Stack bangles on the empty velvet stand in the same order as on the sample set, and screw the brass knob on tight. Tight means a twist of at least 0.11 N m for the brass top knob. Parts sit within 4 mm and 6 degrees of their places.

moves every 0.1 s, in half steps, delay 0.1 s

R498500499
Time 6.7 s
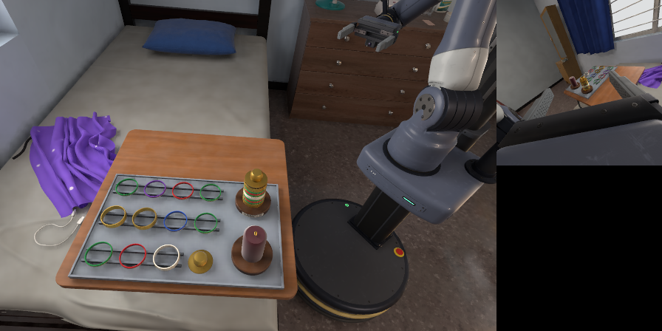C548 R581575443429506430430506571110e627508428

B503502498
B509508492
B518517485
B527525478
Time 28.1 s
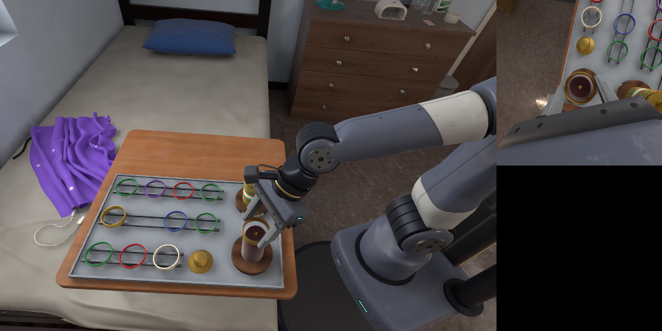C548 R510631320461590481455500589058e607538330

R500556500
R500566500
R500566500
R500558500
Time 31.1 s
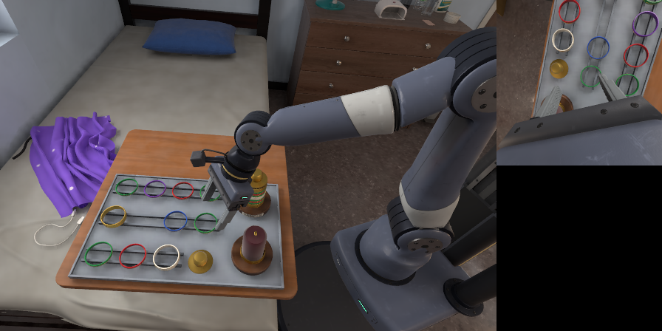C548 R484639337464592482455500589074e575543336

R483556512500500500500
R493536505
R502516501
R503506500
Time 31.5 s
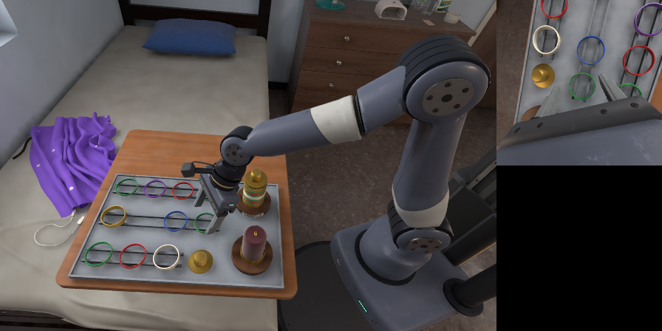C548 R481650339464592482455500589074e568546337

hold
hold
R500510500
R499522502
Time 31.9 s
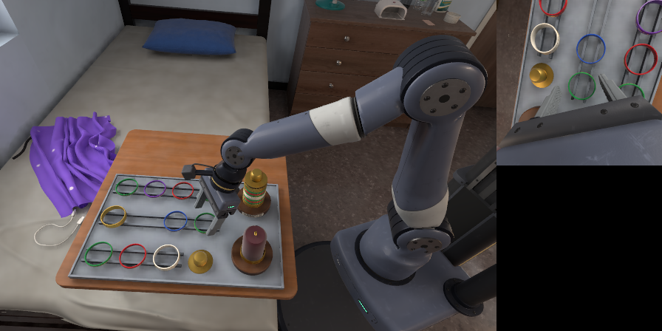C548 R481650339464592482455500589074e568546337

R499528502
R502522501500500500495
R502514501
hold
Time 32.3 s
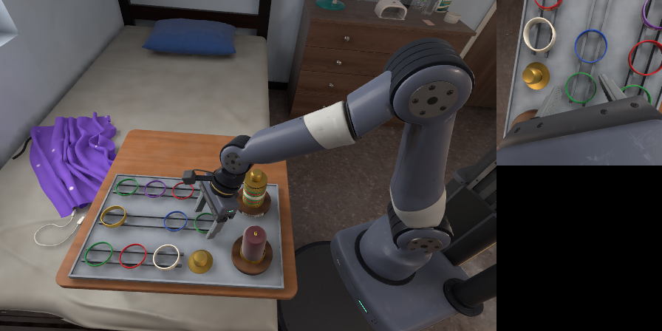C548 R480656339464592482455500589069e565547338

hold
R503500500500500500492
hold
R500498500500500500492
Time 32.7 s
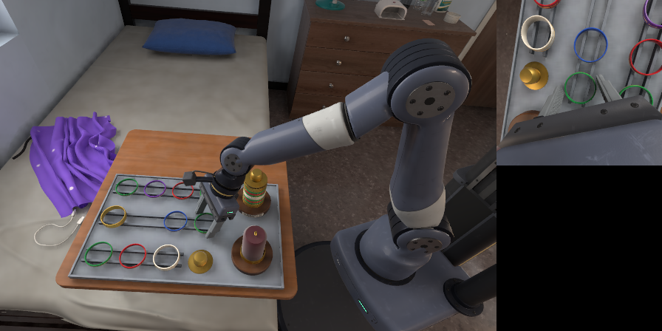C548 R481656339464592482455500589061e565547338

R500498500
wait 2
R500500500500500500493
R500500500500500500504
hold
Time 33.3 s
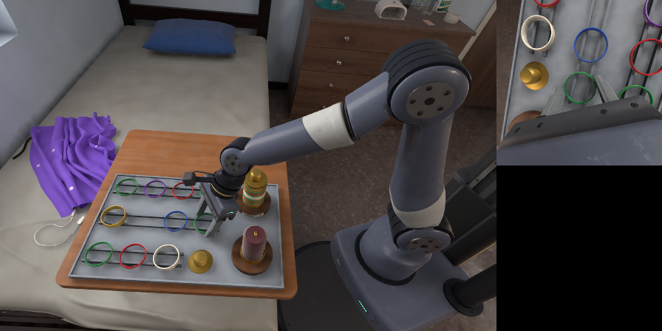C548 R480656339464592482455500589059e565547338

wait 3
R504476498
R508450496
R523426488
R540416476
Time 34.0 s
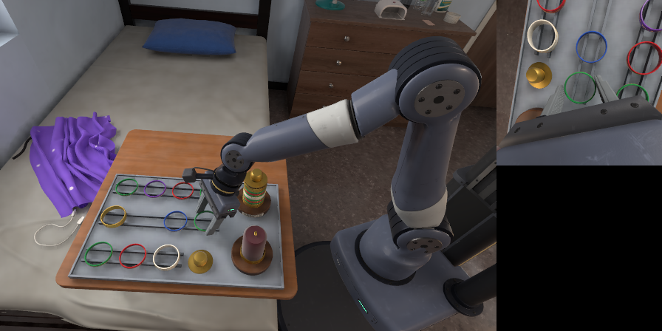C548 R482649339464592482455500589059e572544336

R557420464
R566430456
R574436452
R576442450
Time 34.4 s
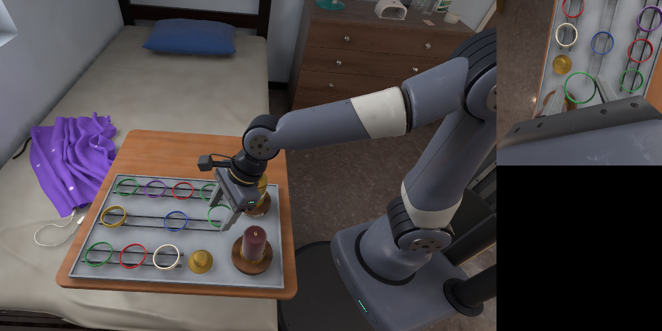C548 R494632330464592482455500589059e593539332

R573452451
R566470456
R542500473
R520522488
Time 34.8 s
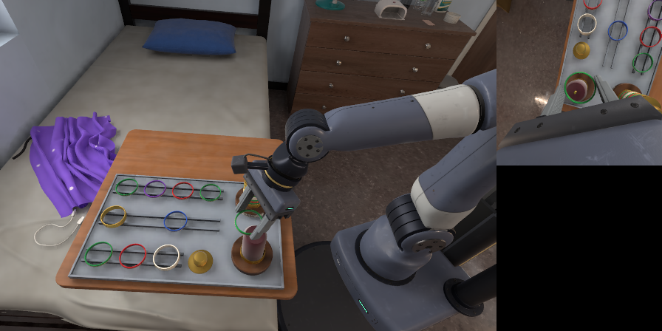C548 R509624320464592482455500589059e609538330

R505520497
hold
hold
R499500502
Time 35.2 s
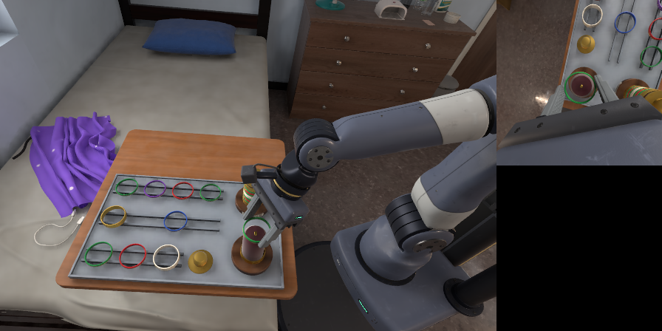C548 R511627320464592482455500589059e608538330

R499502502
R499514502
R497528500
R497534500
R500536500
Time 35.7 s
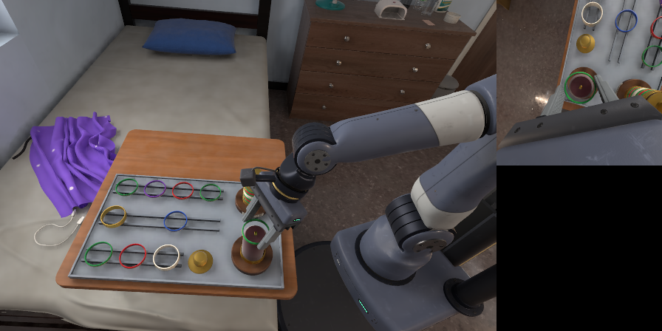C548 R510631320464592482455500589059e605538330

R502546501
R502556501
R500556500
R500548500
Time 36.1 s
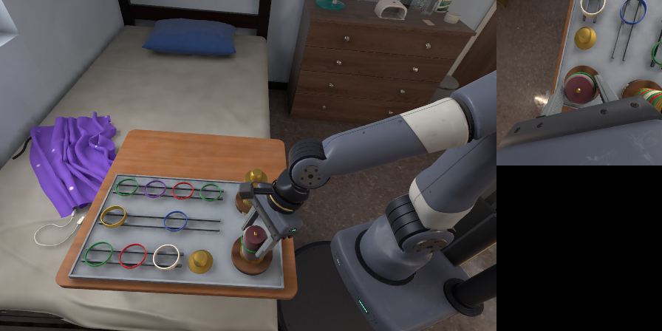C548 R510642320465592482455500589059e598538330

R500536500
R500526500
R500512500
hold
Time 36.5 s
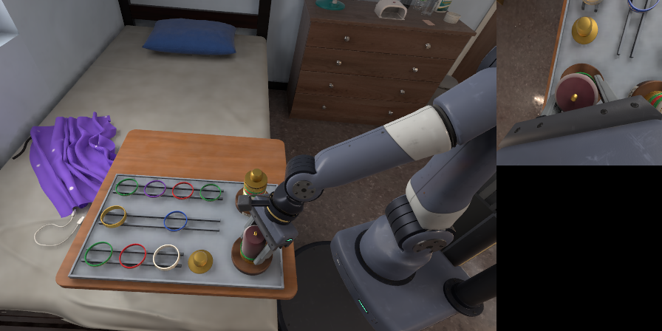C548 R510649320464592482455500589059e594538330

hold
R502500501500500500516
hold
hold
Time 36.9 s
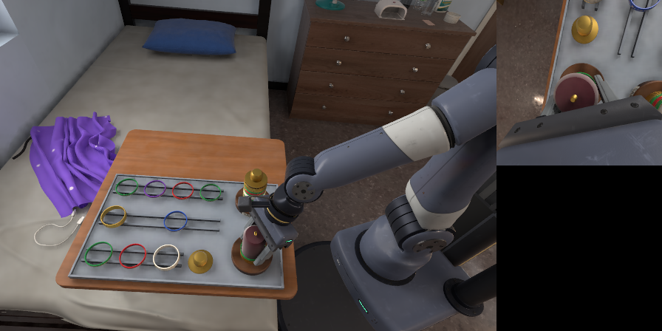C548 R510649320464592482455500589068e594538330

R500500500
hold
hold
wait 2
R500478500
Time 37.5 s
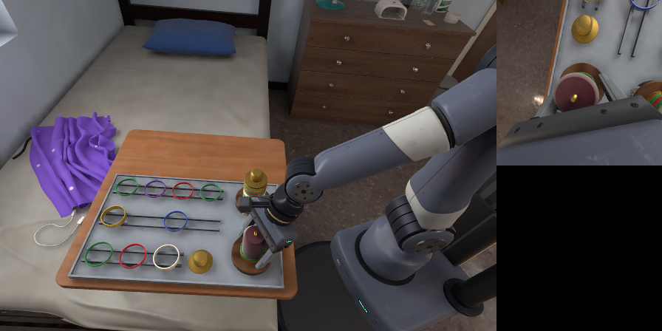C548 R510649320464592482455500589075e594538330

R499452502
R492426501
R479410501
R456416498499500502500
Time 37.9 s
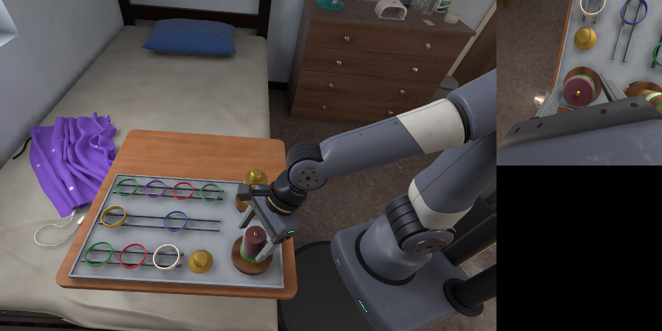C548 R508635320464592482455500589075e602538330

R431432496
R411462496
R400486494499500502500
R394504495
